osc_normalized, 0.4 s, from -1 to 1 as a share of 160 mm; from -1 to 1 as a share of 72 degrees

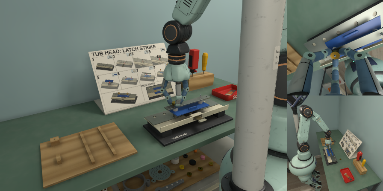R 302 85 110, 0 0 -100, -84 -55 0, 23, tips 0 -19 147, 18 10 146, -17 11 147. Base. Camera -234 500 422, 82 -43 -39, -48 -88 -4

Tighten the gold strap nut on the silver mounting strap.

[0.001, 0.000, 0.002, 0.001, -0.001, 0.020, 0.52, 0.000, -0.029, 0.001, 0.011, 0.009, 0.001, -0.021, 0.013, 0.002, 0.000, 0.000, 0.000]
